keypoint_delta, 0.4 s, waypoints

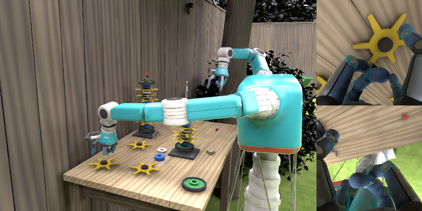R 362 256 1585, -17 97 -16, 99 16 -3, 32, tips 0 -63 123, -12 0 103, 0 -18 79, -61 0 123. L -215 478 1088, -11 98 16, -97 -14 18, 32, tips 0 63 123, -11 0 104, 0 17 78, -61 0 124. Base. Camera 543, 0 22 97, 100 -1 0

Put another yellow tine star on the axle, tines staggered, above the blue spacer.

R499500500496500501505501501i499500499m500500501r500500500 L499558505496500501504501499t500500500i501500500m500499501r500500500 B500500500
